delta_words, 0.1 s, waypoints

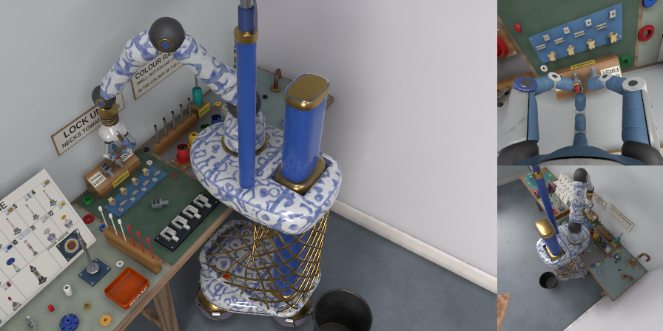R -456 1208 1223, -1 100 0, -99 -1 -15, 22, tips 0 -19 132, 16 10 133, -16 10 133. Base. Camera 1376, 0 72 69, 100 0 0

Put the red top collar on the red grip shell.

R away 1 tipaway 0 close 1t500500500i500500500m500500499 B505542499
